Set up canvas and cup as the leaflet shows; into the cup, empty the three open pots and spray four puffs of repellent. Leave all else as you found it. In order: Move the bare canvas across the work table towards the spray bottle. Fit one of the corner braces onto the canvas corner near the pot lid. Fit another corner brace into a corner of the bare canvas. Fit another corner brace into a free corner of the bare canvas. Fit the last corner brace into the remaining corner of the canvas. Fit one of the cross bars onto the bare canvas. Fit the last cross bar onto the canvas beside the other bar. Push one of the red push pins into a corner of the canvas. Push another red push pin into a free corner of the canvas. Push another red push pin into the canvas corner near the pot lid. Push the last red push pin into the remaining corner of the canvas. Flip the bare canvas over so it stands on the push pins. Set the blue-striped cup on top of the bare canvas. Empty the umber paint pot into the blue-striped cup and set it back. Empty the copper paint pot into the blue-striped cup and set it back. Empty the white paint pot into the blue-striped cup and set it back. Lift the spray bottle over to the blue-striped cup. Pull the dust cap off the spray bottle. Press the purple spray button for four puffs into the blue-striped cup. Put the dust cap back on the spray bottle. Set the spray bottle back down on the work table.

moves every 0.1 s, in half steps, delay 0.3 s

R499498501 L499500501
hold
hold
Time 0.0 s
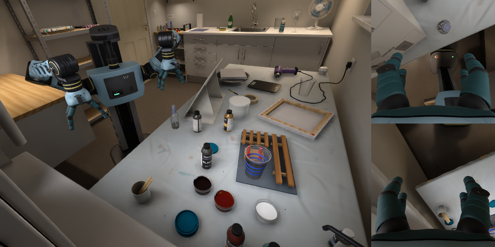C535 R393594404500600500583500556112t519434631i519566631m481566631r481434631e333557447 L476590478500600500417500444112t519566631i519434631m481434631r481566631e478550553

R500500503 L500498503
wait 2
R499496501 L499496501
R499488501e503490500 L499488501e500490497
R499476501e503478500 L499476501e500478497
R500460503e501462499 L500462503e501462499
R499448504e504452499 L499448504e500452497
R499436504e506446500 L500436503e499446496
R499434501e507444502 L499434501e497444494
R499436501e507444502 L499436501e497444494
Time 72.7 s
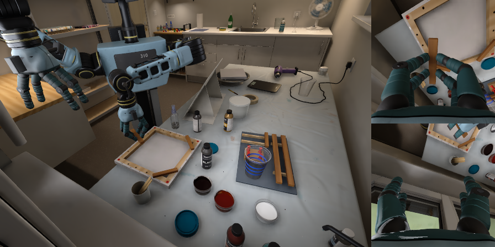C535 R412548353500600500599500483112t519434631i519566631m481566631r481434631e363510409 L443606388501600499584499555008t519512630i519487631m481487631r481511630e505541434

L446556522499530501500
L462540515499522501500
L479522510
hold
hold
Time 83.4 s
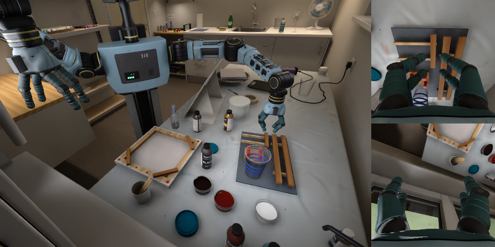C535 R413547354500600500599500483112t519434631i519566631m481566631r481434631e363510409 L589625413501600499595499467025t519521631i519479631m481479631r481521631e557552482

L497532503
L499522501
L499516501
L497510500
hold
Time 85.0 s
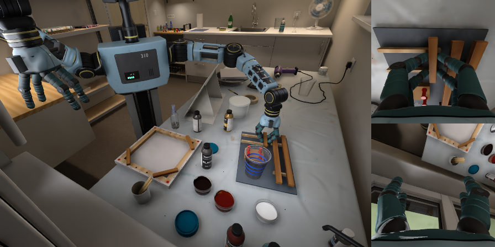C535 R413548354500600500599500483112t519434631i519566631m481566631r481434631e363510409 L588640413501600499595499467014t519515631i519484631m481484631r481515631e556558479

Lt500465473i500549453m500549453r500451452
Li500548455
Lt500467476r500453454
Li500548454
hold
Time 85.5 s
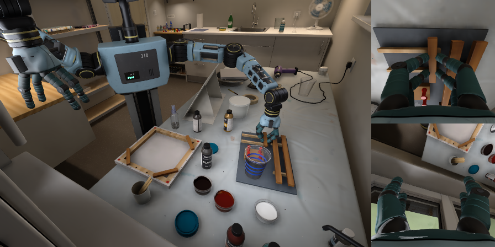C535 R413548354500600500599500483112t519434631i519566631m481566631r481434631e363510409 L588640413501600499595499467009t519511629i519486630m481486630r481512630e556558479

hold
L497476503
L497452503e504476507
L487420501500498500500
L473404498500492500500
L452408497500478500500
L434424492500464500500
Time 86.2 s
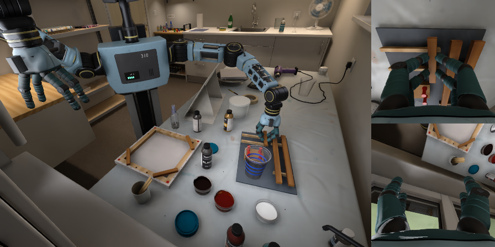C535 R413548353500600500599500483112t519434631i519566631m481566631r481434631e363510409 L588637413501600499594499467008t519511629i519486630m481487630r481511630e556557480

L420442489499454501500
L411450486500452503500
L407454485500450503500e499480499
L405454483500450503500e496474493
L405456486501450501500
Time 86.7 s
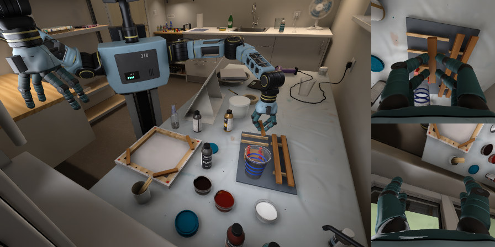C535 R413547354500600500599500483112t519434631i519566631m481566631r481434631e363510409 L578621412502600498599498483008t519511629i519486630m481487630r481511630e558550486

L404456488500450503500t500468477m500548453
L400462492500450503500
L395468496500450503500
L387476504499450501500
L377482511499450501500
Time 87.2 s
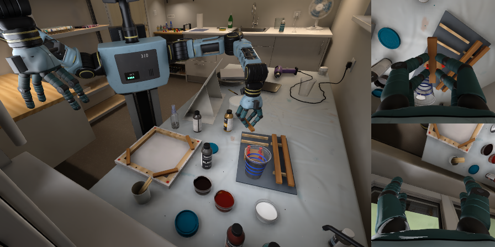C535 R413548354500600500599500483112t519434631i519566631m481566631r481434631e363510409 L560612409501600499598499518008t519511629i519486630m481487630r481511630e557546486

L368490517500450503500e493484482
L364496521500450503500e490482473
L363498525500450503500e488480467
L362500528500450503500t500468478i500548453e485482462
L364500527500450503500e479484450
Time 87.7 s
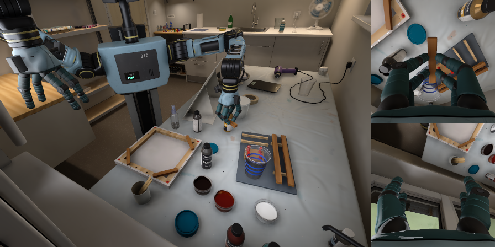C535 R413548354500600500599500483112t519434631i519566631m481566631r481434631e363510409 L537607410502600498586500552008t519511629i519486630m481487630r481511630e556543484

L364500527500450503500e474482442
L364500527500452503500e468478436
L364500527500452503500e461476429
L364502529500450503500e454476424
L367506532500450503500e449478424
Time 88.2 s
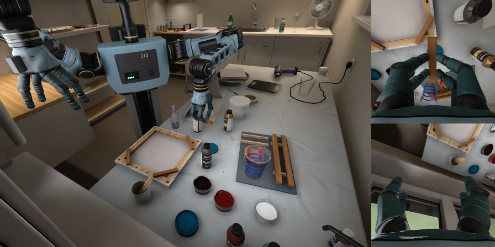C535 R413548354500600500599500483112t519434631i519566631m481566631r481434631e363510409 L509607415502600498562500578008t519511629i519486630m481487630r481511630e553539476

L375514538499450504500e447484429
L388522545499450504500e446488436
L400534555499450504500
L412544564500450503500
L419550571500450503500
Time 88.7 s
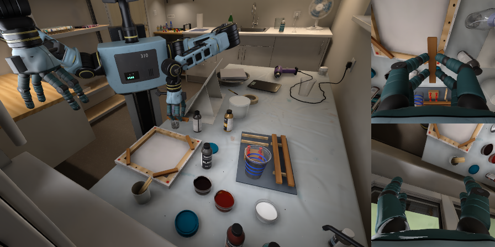C535 R413548353500600500599500483112t519434631i519566631m481566631r481434631e363510409 L482608421502600499531501595008t519511629i519486630m481487630r481511630e543534461

L424554571500452503500t500469479m500548452
L431550567500456503500
L441544560500462503500
L456534549500470503500e457512467
L470524535500478503500e471506478
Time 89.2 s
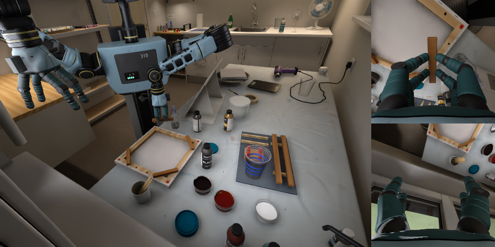C535 R413548353500600500599500483112t519434631i519566631m481566631r481434631e363510409 L462617435502600498493502600008t519511629i519486630m481487630r481511630e529534447

L483514522
L491506511
hold
hold
hold
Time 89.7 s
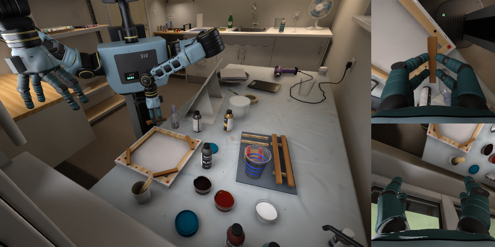C535 R412548353500600500599500483112t519434631i519566631m481566631r481434631e363510409 L455623442501600499475502597008t519511629i519486630m481487630r481511630e523536443

hold
hold
L503500503
L504500501500498500500
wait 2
L500500503
hold
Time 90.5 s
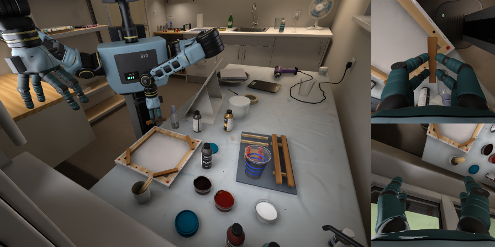C535 R412548353500600500599500483112t519434631i519566631m481566631r481434631e363510409 L454624443501600499474501597008t519511629i519486630m481487630r481511630e523536442

L500500503
L497512503t499469480i500548452
L491536503499502499500
L486558503497502497500
L483568500497504497500
L484562501
L490548501497502500500
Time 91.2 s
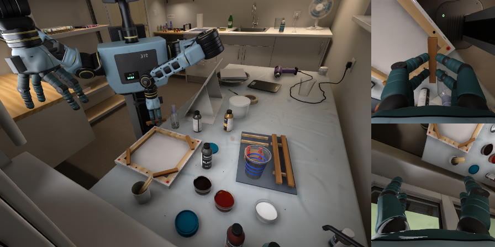C535 R413548353500600500599500483112t519434631i519566631m481566631r481434631e363510409 L454626443501600499474501597008t518511629i519487630m481487630r481511630e522537442

L496534501
L501524501
L501520501
L501518501
L501516501
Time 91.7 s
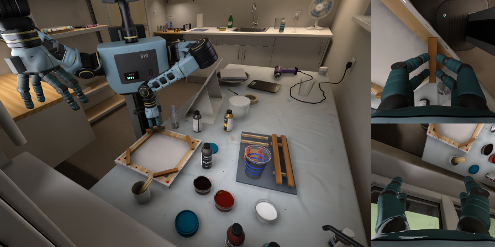C535 R412548353500600500599500483112t519434631i519566631m481566631r481434631e363510409 L451638443503600497476503597008t518511629i519487630m481487630r481511630e516544437

hold
hold
hold
L501514501
L501520501
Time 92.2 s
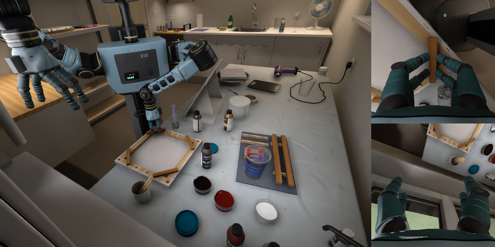C535 R412548354500600500599500483112t519434631i519566631m481566631r481434631e363510409 L451640442502600497476503597008t518511629i519487630m481487630r481511630e515546436

L501524501
L501526501t501467475i500547456m500547455e489508494
Re500506494 Le489510494
hold
L501518501
L501510501
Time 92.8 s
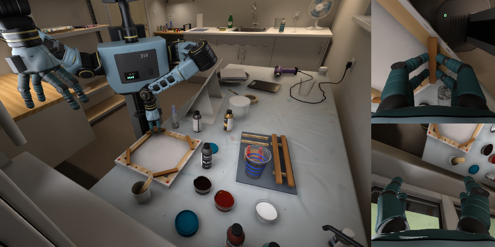C535 R412547354500600500599500483112t519434631i519566631m481566631r481434631e363510409 L451641442502600497476504597008t518511629i519487630m481487630r481511630e515546436

L501504501
L501500501
L501496501
L501494501
hold
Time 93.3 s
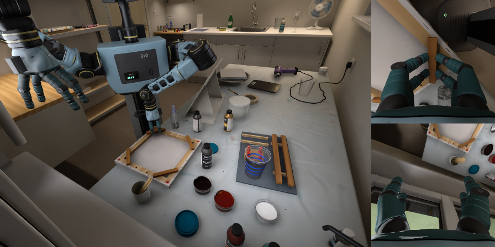C535 R412548353500600500599500483112t519434631i519566631m481566631r481434631e363511409 L451641443503600497476504597008t519511628i519486630m481486630r481511630e514546436

L500494503
hold
hold
hold
R515498516500494500500 L501504501t500474484i500540470m500541469r500461469
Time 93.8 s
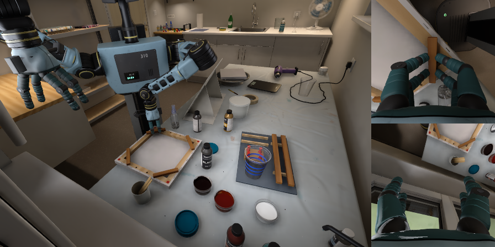C535 R412548353500600500599500483112t519434631i519566631m481566631r481434631e363511409 L451640442502600497476504597008t519511628i519486630m481486630r481511630e515545436

R535498530500486500500 L501508501t500490496i500516493m500516493r500484493
R562498552500476500500 L501508501t500501500i500499500m500499500r500501500
R583500567500468500500e528486506 Lt500503500i500497500m500497500r500503500
R595500578500466500500e537482506 Lt500504500i500496500m500496500r500504500
R599500582500466500500e544482508 L501498501
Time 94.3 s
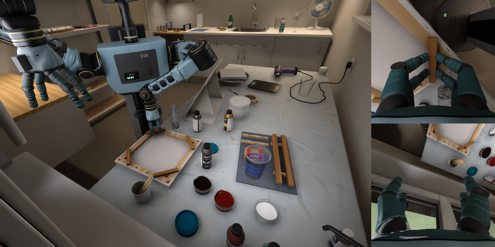C535 R415547356500600500599500488112t519434631i519566631m481566631r481434631e363510409 L451641442502600497476503597010t519512629i519485630m481486630r481512630e515546436

R599498582500468500500e548484506 L500462503r500503500
R599498582500470500500e552486505 L500424503
R599498582501470499500e558486505 L499410504t500502500i500499500m500499500r500504500
R598498583501470499500e562490506 L501426504t500503501m500498500r500504500
R591500576501472499500e561492508 L501456504t500504501i500498500r500504501
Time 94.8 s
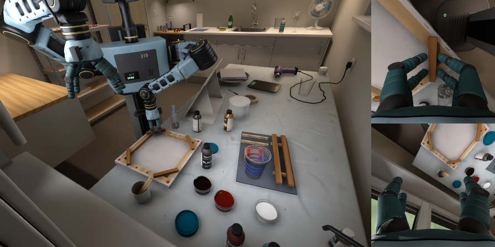C535 R435548371499600500599501511112t519434631i519566631m481566631r481434631e370507410 L451638442502600497476503597018t519516629i519481630m481481631r481516630e515545437

R578500566501476499500e555496508 Lt500503502i500498501
R560500550501482499500 Lt500502501r500502501
R541500536501486499500 L499498501
R524500522 Lt500501500
R511500511499496499500
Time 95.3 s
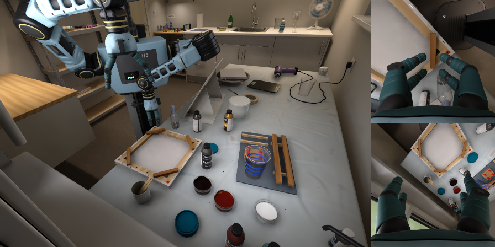C535 R454547386499600500595501530112t519434631i519566631m481566631r481434631e382504412 L452626443502600497476504597024t519520631i519479631m481480631r481520631e518538440

hold
hold
hold
hold
hold
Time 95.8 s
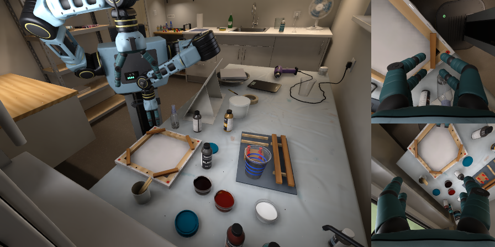C535 R458548389500600500594500535112t519434631i519566631m481566631r481434631e386504413 L451626443502600497476503597026t519521631i519479631m481479631r481521631e518537440

hold
R496500501
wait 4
B503499500
B513498499
R500500500 B527496497
B539495496
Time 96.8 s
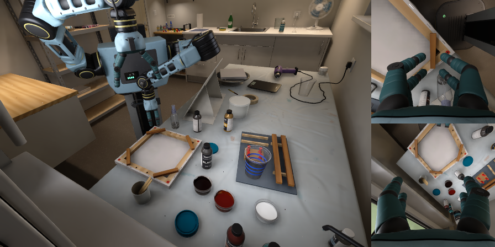C535 R458548389500600500594500535112t519434631i519566631m481566631r481434631e386504412 L451626443502600497476503597026t519521631i519479631m481479631r481521631e518537440

B546494496
B545494496
B538494496
L497498508499500499500 B526496497
hold
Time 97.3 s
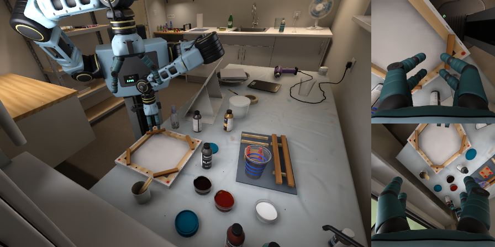C535 R460548375500600500594500534112t519434631i519566631m481566631r481434631e388505399 L454626428502600497477503597026t519521631i519479631m481479631r481521631e521538425

hold
hold
hold
hold
hold
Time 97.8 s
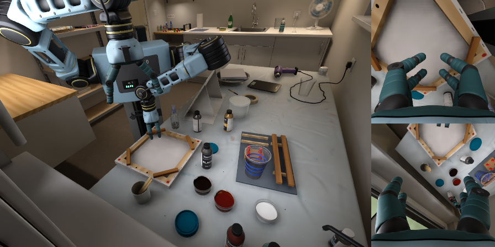C535 R461548363500600500594500533112t519434631i519566631m481566631r481434631e389504388 L456626417503600497478504597026t519521631i519479631m481479631r481521631e522537412

R500500500
hold
hold
hold
hold
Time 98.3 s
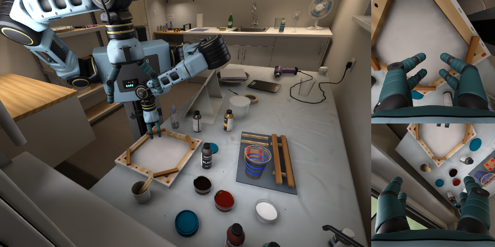C535 R461548363500600500594500533112t519434631i519566631m481566631r481434631e390504388 L456626417503600497478503597026t519521631i519479631m481479631r481521631e522538413

R496500493500506500500 L511492489500508500500t500501500i500499500m500499500r500501500
R487498484500514500500 L524482476500516500500
R479498470500524500500 L544466457500528500500
R474498459500532500500 L557456441500538500500r500501500
R468500447500538500500 L567450432501544499500
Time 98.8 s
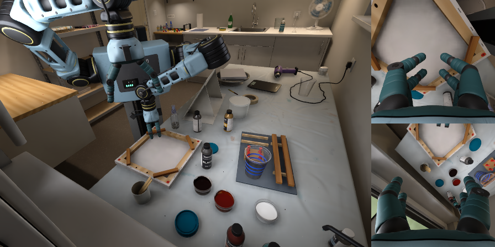C535 R461548363500600500595500533112t519434631i519566631m481566631r481434631e390504388 L456626417503600497478504598026t519521631i519479631m481479631r481521631e523537413

R463500442500540500500 L572448427501546499500
R460500439500542500500e492506494 L572448427501548499500
R460498439499540501500 L572448427500548500500
R462498444499536501500 L573448432499548499500
R469498452499532501500 L576450437499548499500e535492541
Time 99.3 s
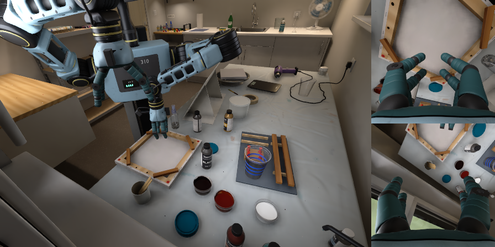C535 R456548354500600500599500511112t519434631i519566631m481566631r481434631e387506386 L467618405502600497504503600028t519522631i519478631m481479631r481522631e535534422

R475500463500524500500 L584454446500548497500
R482500473499518499500 L594458459501546499500
L608462476501546499500
L619468493500544497500
R499498501 L626474506500542497500
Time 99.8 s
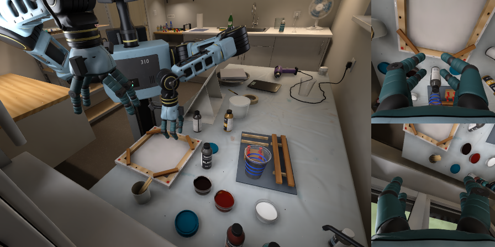C535 R449548343500600500599500486112t519434631i519566631m481566631r481434631e387507385 L483607391501600497537503593028t519522631i519478631m481479631r481522631e545533431

R500498503499500501500 L629478511500542497500e546518584
L629480514501542499500e539518583
L629480514501542499500
L627478516503540497500
L629478514501540496500
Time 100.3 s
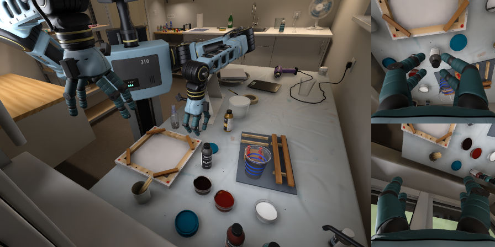C535 R447548341500600500598500482112t519434631i519566631m481566631r481434631e386507385 L507601388500600497564502577028t519522631i519478631m481479631r481522631e556536447

L629478514501540496500
L629480514500542497500
L627480516500542497500e508514543
L626486517500542497500e505510534
L623498520501542496500e504510527
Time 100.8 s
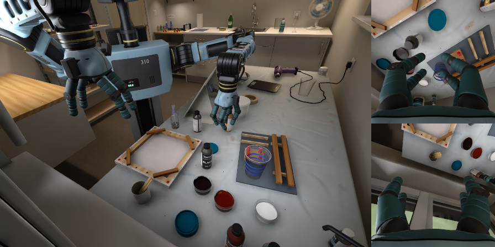C535 R448548341500600500598500482112t519434631i519566631m481566631r481434631e386507385 L534597390499600498583502555028t519522631i519478631m481479631r481522631e562541462

L619514524501544496500e503510523
L610534527501546496500e504520518
L601552530500548497500e503518520
L596566532500548497500e503522520
L592574534500548497500
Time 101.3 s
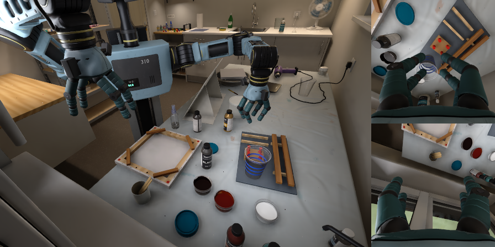C535 R448548341500600500598500482112t519434631i519566631m481566631r481434631e386507385 L560595393499600499596501527028t519522631i519478631m481479631r481522631e564544471

L589576536501546496500
L587576535501546496500
L580570534500542497500
L570562529500538497500
L552548522500530497500
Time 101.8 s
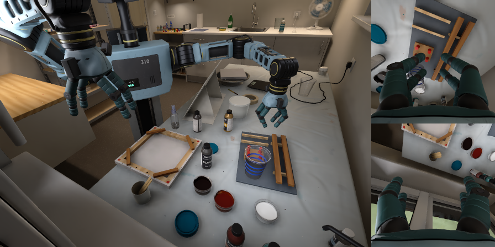C535 R448548341500600500598500482112t519434631i519566631m481566631r481434631e386508385 L581608399499600499600501494028t519522631i519478631m481479631r481522631e564549475

L538534516500522497500
L520518509
hold
hold
hold
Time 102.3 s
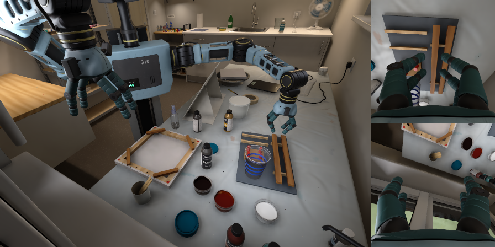C535 R448548341500600500598500482112t519434631i519566631m481566631r481434631e386508385 L595620405499600500595501469028t519522631i519478631m481479631r481522631e564552474

hold
hold
hold
L494498500
hold
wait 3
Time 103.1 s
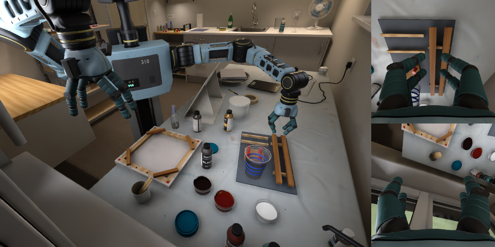C535 R448548341500600500598500482112t519434631i519566631m481566631r481434631e386508385 L596621405500600500594500467028t519522631i519478631m481479631r481522631e565552474

L492508486
L483522466
L472540437
L466554419
L463562416
L467562426e484518415
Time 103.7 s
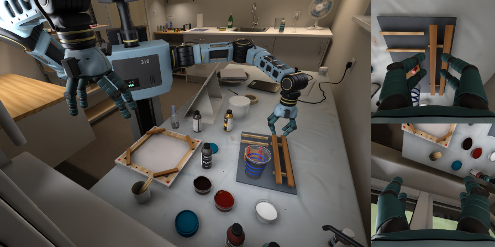C535 R448548341500600499598500482112t519434631i519566631m481566631r481434631e386508385 L595623403500600500594500467028t519522631i519478631m481479631r481522631e564552472

L478554452e485516436
L488544476
L494534494
L497526500
L499518501
